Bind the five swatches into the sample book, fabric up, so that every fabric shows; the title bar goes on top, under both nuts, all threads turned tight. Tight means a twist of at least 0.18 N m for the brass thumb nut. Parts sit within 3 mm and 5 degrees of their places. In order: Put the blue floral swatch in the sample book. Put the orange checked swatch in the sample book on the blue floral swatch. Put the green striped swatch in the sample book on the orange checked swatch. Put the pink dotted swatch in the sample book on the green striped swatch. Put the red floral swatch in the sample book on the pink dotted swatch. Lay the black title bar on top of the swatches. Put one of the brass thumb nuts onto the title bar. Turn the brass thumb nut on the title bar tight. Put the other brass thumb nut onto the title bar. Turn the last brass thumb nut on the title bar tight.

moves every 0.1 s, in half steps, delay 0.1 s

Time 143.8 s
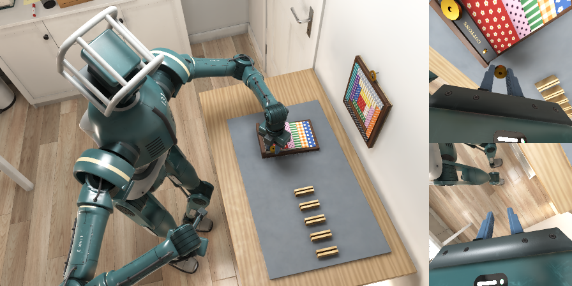C555 R457761333485596525595521477030e397721290 L531790437500600500581500441025e505747503

L501488566500430500500e474486556
L500492540500446500500e484486535
L502496518502470500500
hold
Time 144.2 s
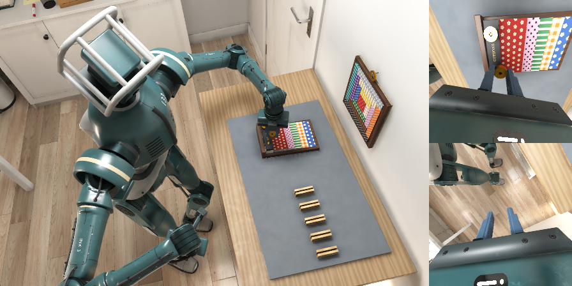C555 R457761333485596525595521477030e397721290 L531788450500600500599500486025e499744516

hold
hold
hold
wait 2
L491506493
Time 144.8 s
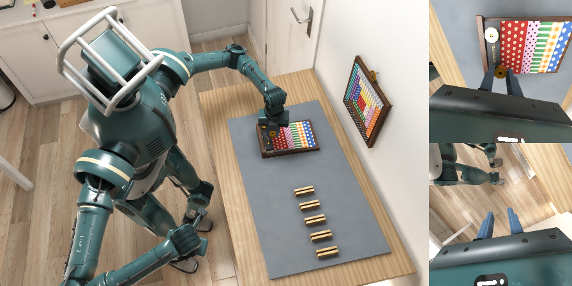C555 R457761333485596525595521477030e397721290 L531788450500600500599500486025e499744516

L483514486
L482520484
L486522484
L491518489
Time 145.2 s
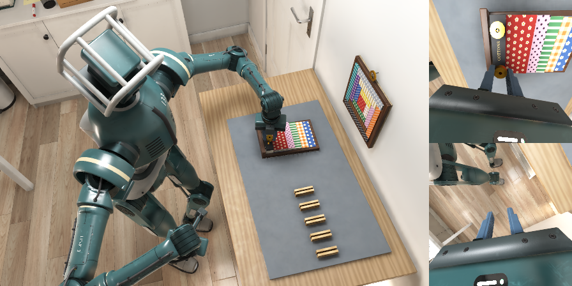C555 R457761333485596525595521477030e397721290 L528791447500600501599500486025e499746515

L496512496
L500508500
L500510502
hold
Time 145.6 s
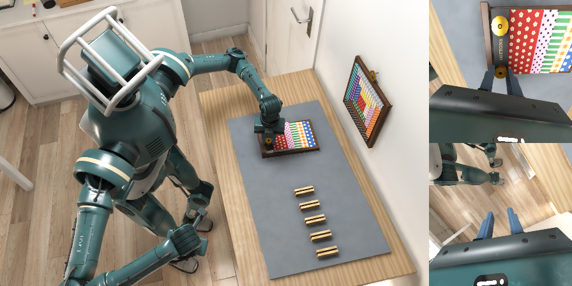C555 R457761333485596525595521477030e397721290 L527794446500600500599500486025e498748514

hold
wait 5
L500506500
L500512500500506500500
L500512502500544502500
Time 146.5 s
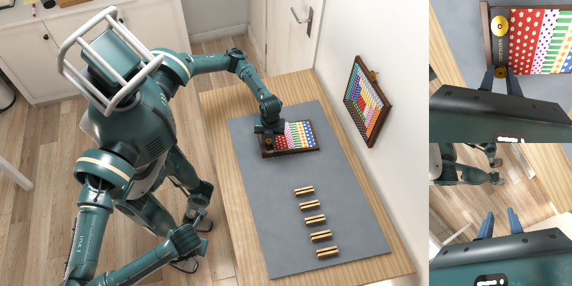C555 R457761333485596525595521477030e397721290 L527795446501600500599499485025e498748514

L500512502498588502500
L500512502498606502500
L500512502500608502500
L500512500500610500500e506486503
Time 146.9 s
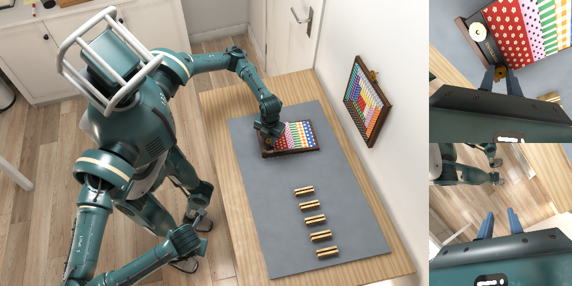C555 R457761333485596525595521477030e397721290 L527795446500600500571500429025e499746515

L502512500500610500500e506486503
L502510500500610502500e506486503
L502510500498610502500
L502510500498610502500
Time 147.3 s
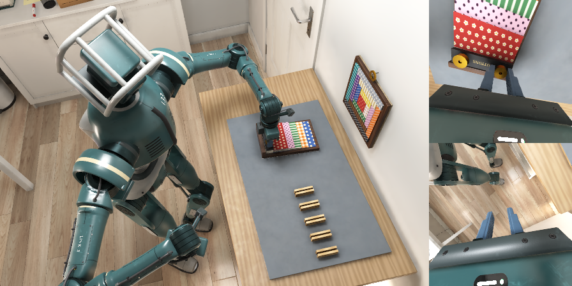C555 R457761333485596525595521477030e397721290 L527795446500600500496500400025e500742516

L502510500498608500500
L502510500498608500500
L502510500498610500500
L502510500498610500500
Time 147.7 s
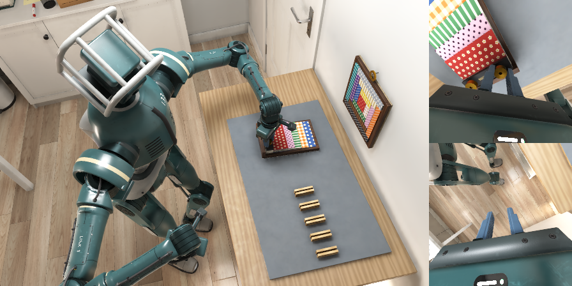C555 R457761333485596525595521477030e397721290 L527795446500600500424500435025e501740516

L502510500500610500500
L502510500500610502500
L502510500498610502500e504488500
L500510500498610500500e504486500
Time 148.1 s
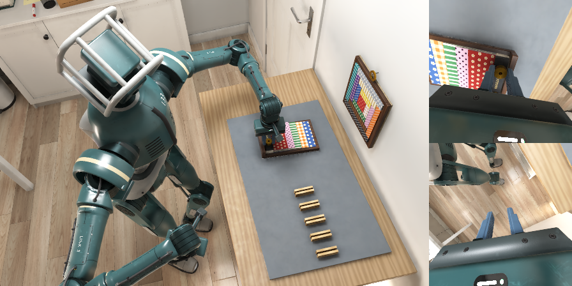C555 R457761333485596525595521477030e397721290 L527795446500600500400500503025e501739516

L500510500498608500500
L500510500498608502500
L500508500500610502500
L500508500500610500500
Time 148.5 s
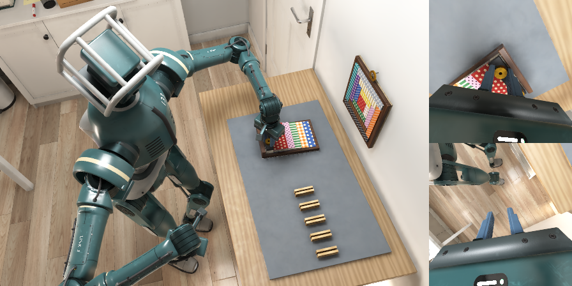C555 R457761333485596525595521477030e397721290 L527795446500600500442500581025e502736516

L500508500498610502500
L500508500498610502500
L500508500498610500500e504488498
L500508500498610500500
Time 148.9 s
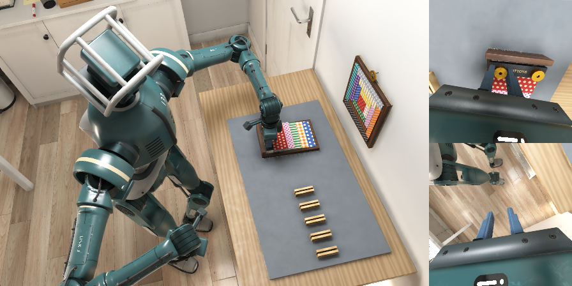C555 R457761333485596525595521477030e397721290 L527795446500600500511500599025e503735516

L500508500498602502500
L500508500500564502500
hold
L500508500500504500500
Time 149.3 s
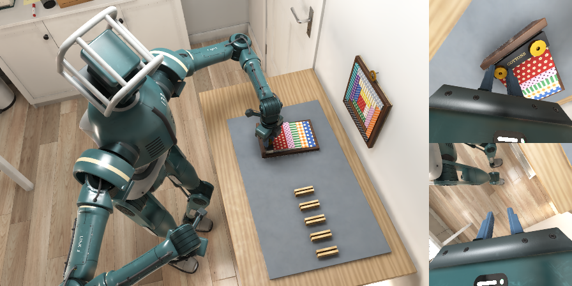C555 R457761333485596525595521477030e397721290 L527795446500600500571500570025e503733516

hold
L500508500500502500510
L500508500500500500508
hold
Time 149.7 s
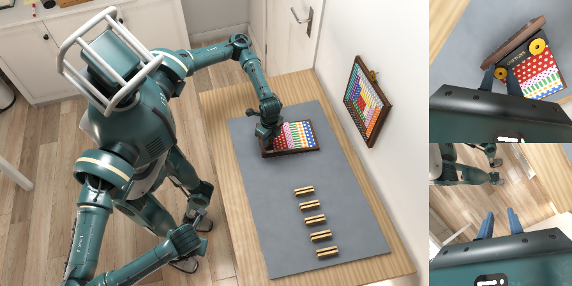C555 R457761333485596525595521477030e397721290 L527796446500600500572500569029e503733516

hold
L500500500500494500500
L500500500500452500500
L500500500500408500500
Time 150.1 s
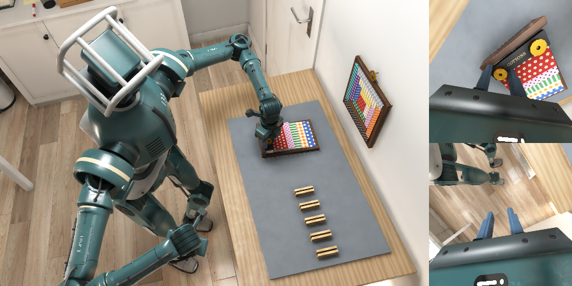C555 R457761333485596525595521477030e397721290 L527796446500600500571500571034e503733516

L500500500500390500500
L502500500502386500500
L500500500502386500500e500504498
L500500500502386498500
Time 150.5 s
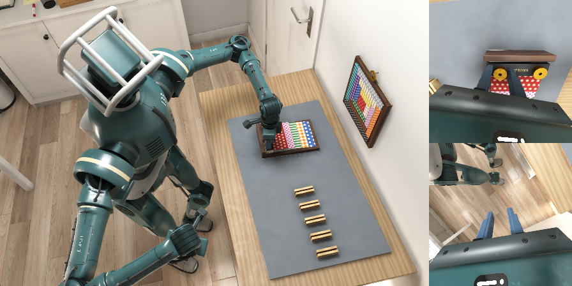C555 R457761333485596525595521477030e397721290 L527796446500600500501500600033e502736516

L500500500502386498500
L500502500500388500500
L500500500500386500500
L500500500502386500500
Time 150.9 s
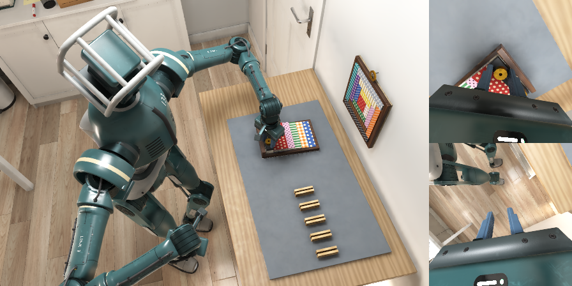C555 R457761333485596525595521477030e397721290 L527797446500600500418500557033e502738516

L500500500502386500500e500502498
L500500500502386500500
L500500500502386500500
L500502500502386500500
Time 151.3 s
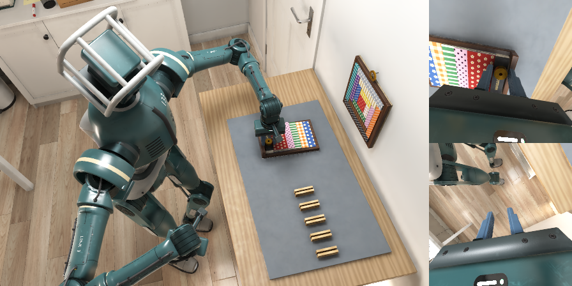C555 R457761333485596525595521477030e397721290 L527796446500600500404500473033e501740516

L500500500502386500500
L500500500500386498500
L500500500500386498500
L500500500502386500500
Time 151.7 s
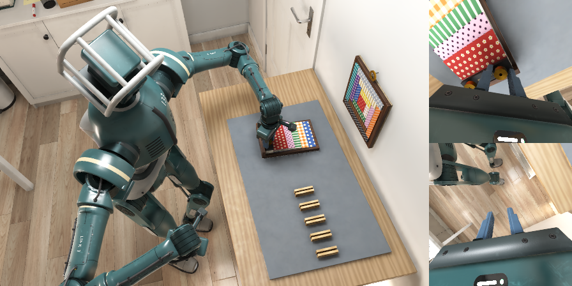C555 R457761333485596525595521477030e397721290 L527796446500600500459500409033e500743516

L500500498502386500500e498508496
L500502500502386500500
L500502500500388500500
L500500500500388500500
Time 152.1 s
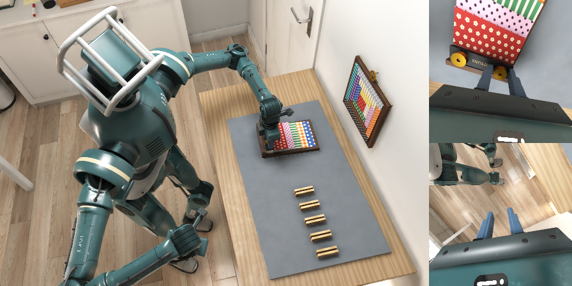C555 R457761333485596525595521477030e397721290 L527797446500600500543500410033e499745515

L500500500502386500500
L500500500502394500484e496510500
L500500500502434500500
hold
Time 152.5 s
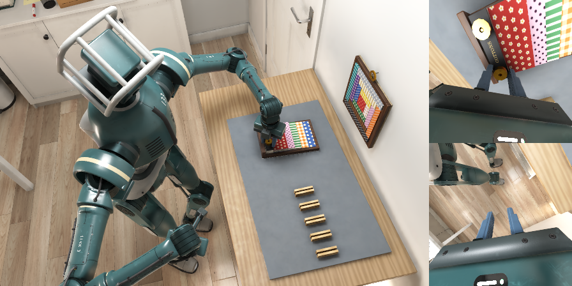C555 R457761333485596525595521477030e397721290 L527797446500600500593500462033e498748515

hold
L500500498500508500500
L500500498498548500500
L500500498498594500500
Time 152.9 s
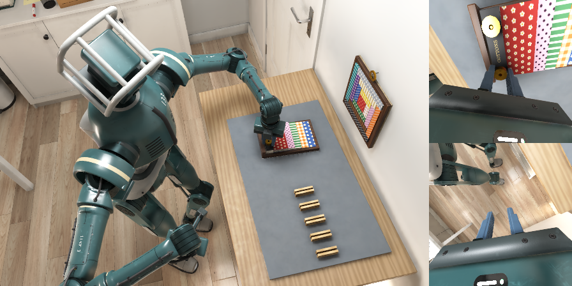C555 R457761333485596525595521477030e397721290 L527797446500600500594500465025e498747515

L500500498498614500500
L500500500498616500500
L500500500498616500500e506482505
L500500500498616502500
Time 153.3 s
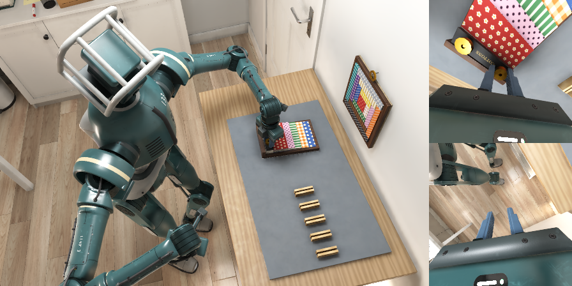C555 R457761333485596525595521477030e397721290 L527797446500600501535500406025e500744515

L500500500498614502500
L500498500498614500500
L500498500498616500500
L500498500498616502500
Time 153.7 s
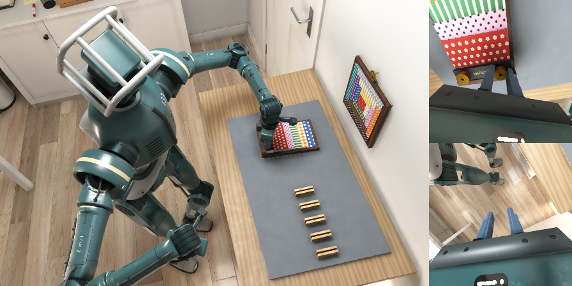C555 R457761333485596525595521477030e397721290 L527797446500600501460501408025e500742515

L500498500498616502500e506482503
L500498500498616502500
L500498500498616502500
L500498500498616502500
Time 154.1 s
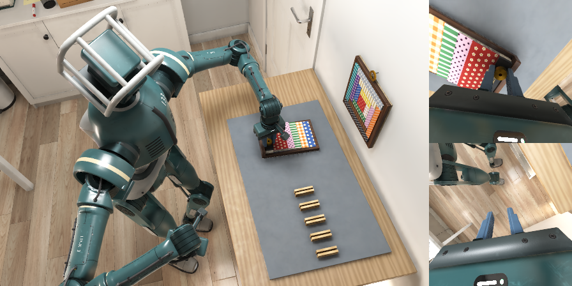C555 R457761333485596525595521477030e397721290 L527797446500600500401501484025e501739516

L502498500498616502500
L502498500498616502500
L502498500498616500500
L502498500500616500500e506484501
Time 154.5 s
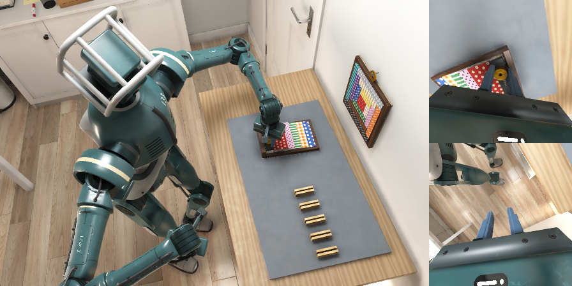C555 R457761333485596525595521477030e397721290 L527797446500600500425500566025e502737516

L502498500500616500500
L502498500498616500500
L502498500498616500500
L502498500498616500500
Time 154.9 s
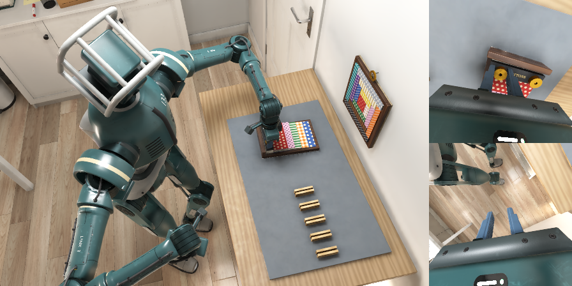C555 R457761333485596525595521477030e397721290 L527797446500600500504500600025e503735516

L502498500498616502500
L502498500498608502500
L502498500498566500500
L502498500498522500500
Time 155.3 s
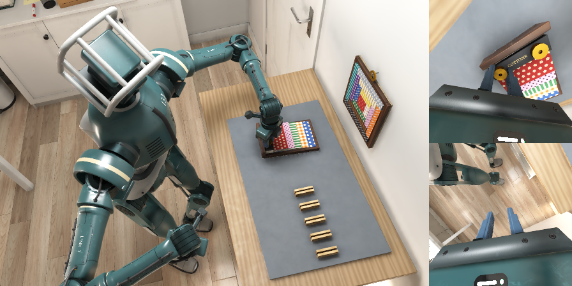C555 R457761333485596525595521477030e397721290 L527797446500600501571500570025e503734516

hold
hold
L502498500500500500510
L502498500500500500508
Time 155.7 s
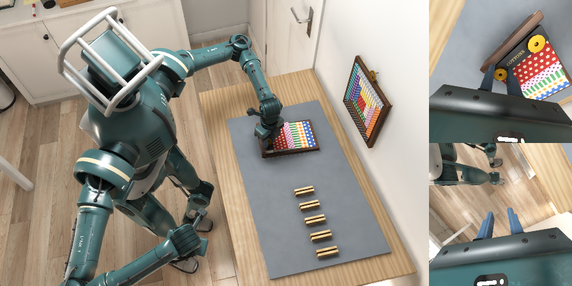C555 R457761333485596525595521477030e397721290 L527797446500600500578500562025e503734516

hold
L500500500
L500500500500490500500e502494498
L500500500500450500500e500496500
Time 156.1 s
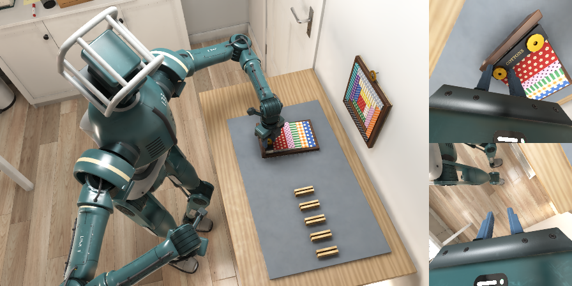C555 R457761333485596525595521477030e397721290 L527796446500600500578500563033e503733516

L500500500500408500500
L498502500500390500500
L498502500502388500500
L500500500502386500500
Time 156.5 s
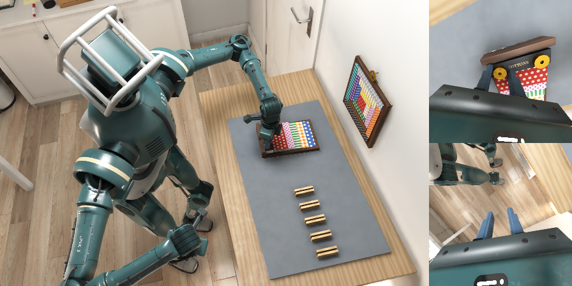C555 R457761333485596525595521477030e397721290 L527796446500600500531500595033e503734516

L500500498502386498500
L500500500502386500500e500504500
L500500500500386500500
L500500500502386498500
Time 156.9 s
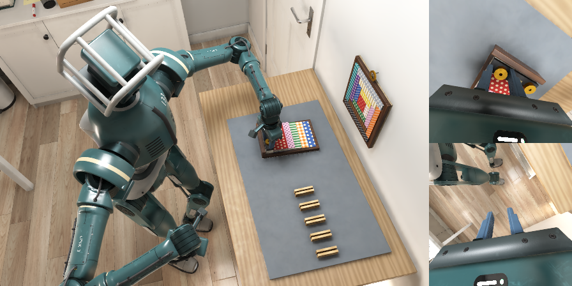C555 R457762333485596525595521477030e397721290 L527797446500600500438500578033e502737516

L500500500502386500500
L500500500502386500500
L500500500502386500500
L498500500500386500500e496508500
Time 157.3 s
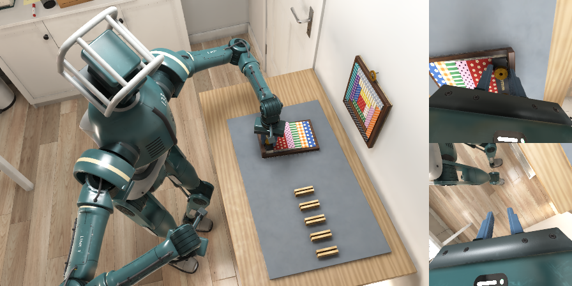C555 R457761333485596525595521477030e397721290 L527796446500600500400500503033e501740516

L500500500502386500500
L500500500502386500500
L500500500502386498500
L500500500502386498500e498506500
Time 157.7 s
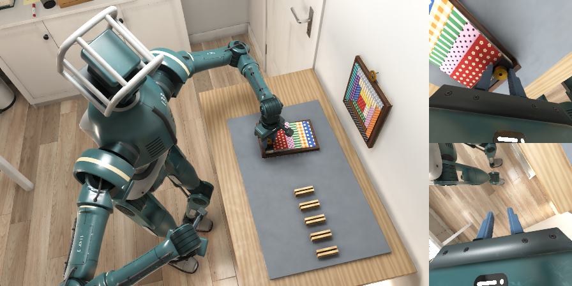C555 R457761333485596525595521477030e397721290 L527796446500600500434500425033e500742516

L500500500500386500500
L500500500500386500500
L498500500502386500500
L500500500502388500500
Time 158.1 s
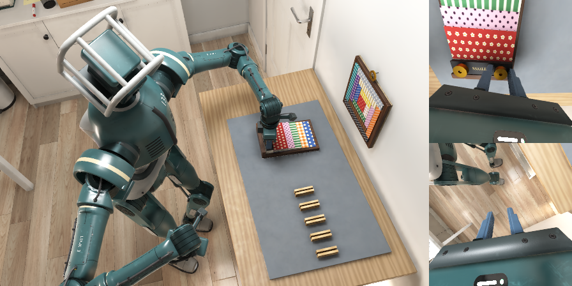C555 R457761333485596525595521477030e397721290 L527796446500600500515500401033e500744515

L500500500502388500500
L500500500502386500500e496510498
L500502500502394500484
L500500500500434498500
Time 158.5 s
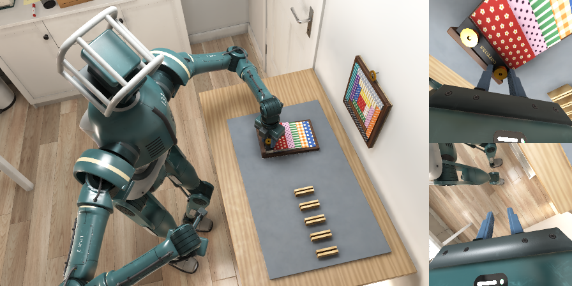C555 R457761333485596525595521477030e397721290 L527796446500600500579501438033e499747515

hold
L500500500500496500500
L500500500500508500500
L500500500500548500500
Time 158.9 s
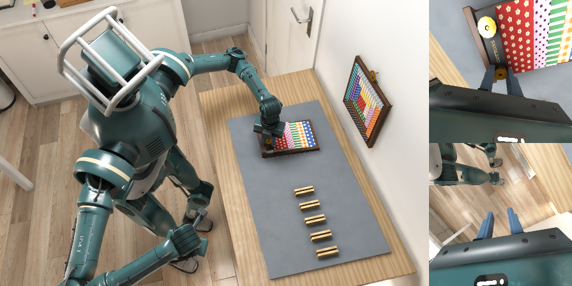C555 R457761333485596525595521477030e397721290 L527797446500600500593500464025e498748515

L500500500500592500500
L500500500498610500500
L500500500498614502500e508480503
L500498500498614502500
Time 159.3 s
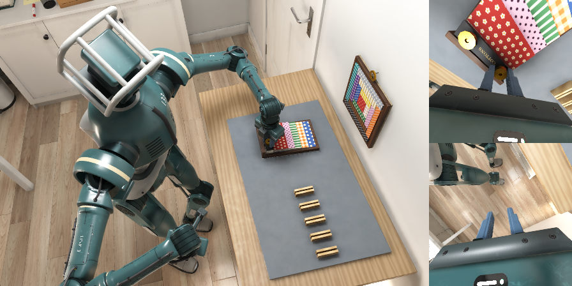C555 R457761333485596525595521477030e397721290 L527797446500600500549500413025e499745515

L500498500498614500500
L500498500498614500500
L500498500498614500500
L500498500498614500500
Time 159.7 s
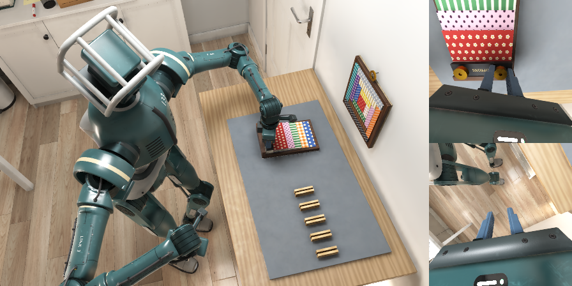C555 R457761333485596525595521477030e397721290 L527797446500600500465500406025e500742516

L500498500498612502500
L500498500498612502500e506484503
L500498500498614502500
L500498500498614502500
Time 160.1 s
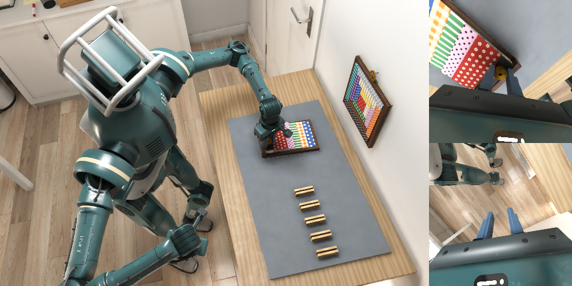C555 R457761333485596525595521477030e397721290 L527797446500600500406500466025e501739516

L502498500498614502500
L502498500498614502500
L502498500498614500500
L502498500498614500500e504484500
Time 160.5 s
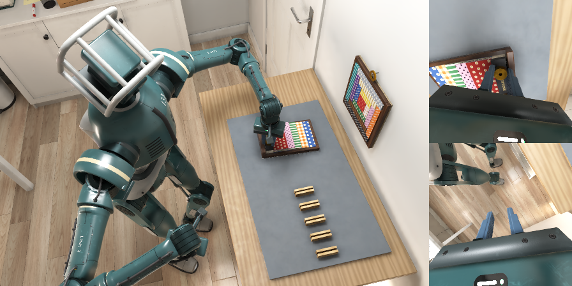C555 R457761333485596525595521477030e397721290 L527797446500600500413500550025e502738516

L502498500500614500500
L502498500498614500500
L502498500498614500500
L502498500498612500500
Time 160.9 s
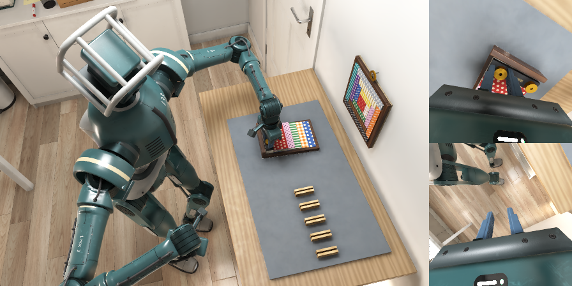C555 R457761333485596525595521477030e397721290 L527797446500600500483500599025e503735516

L502498500498614500500
L502498500498614500500
L502498500498606500500e504486500
L502498500498566500500
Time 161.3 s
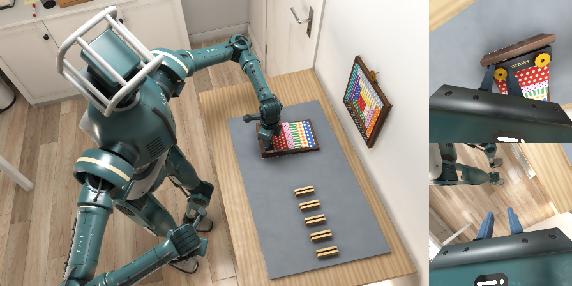C555 R457761333485596525595521477030e397721290 L527797446500600500555500583025e503734516

hold
hold
L502498500500500500500
hold
L502498500500500500510
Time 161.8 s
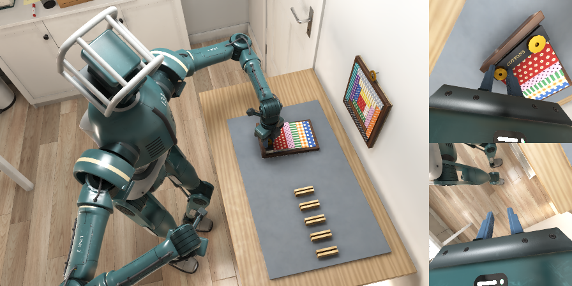C555 R457761333485596525595521477030e397721290 L527797446500600500577500563025e503733516

L502498500500498500508
hold
hold
L498500500500492502500
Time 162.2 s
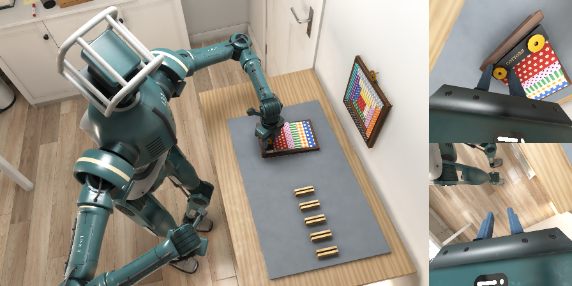C555 R457761333485596525595521477030e397721290 L527796446500600500577499564033e503733516

L500500500500452500500
L500500500500408500500
L498500500500390500500
L500500500502388500500
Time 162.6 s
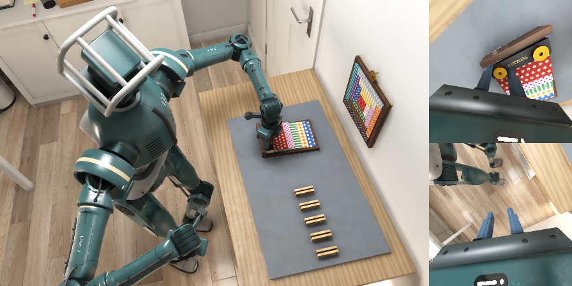C555 R457761333485596525595521477030e397721290 L527796446500600500539500592033e503734516

L500500500502386500500
L500500500502386500500e498504502
L500500500502386498500
L500500500502386498500
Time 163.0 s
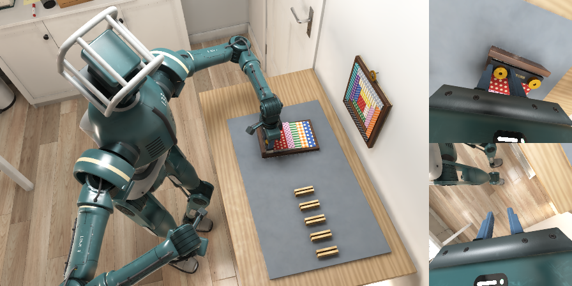C555 R457761333485596525595521477030e397721290 L527796446500600500455500589033e502736516

L498502498502386500500
L500500500500386500500
L500500500500386500500
L500500500502386500500e498506500
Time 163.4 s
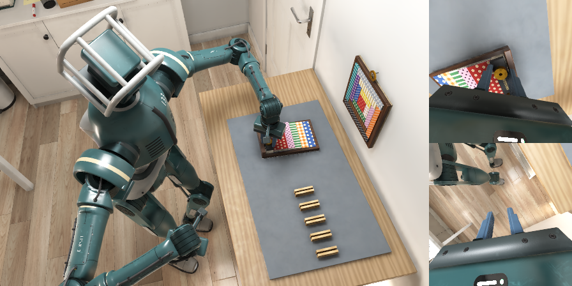C555 R457761333485596525595521477030e397721290 L527796446500600500403500523033e501739516

L500500500502386500500
L500500500502386500500
L500500500502386500500
L500500500502386500500e498506500
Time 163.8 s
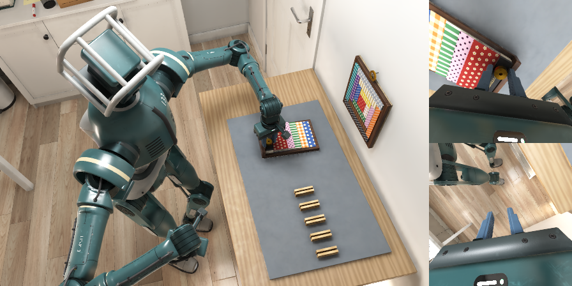C555 R457761333485596525595521477030e397721290 L527796446500600500420500440033e501741516

L500500500502386500500
L500500500502386498500
L498502500502386498500
L498500500500386500500
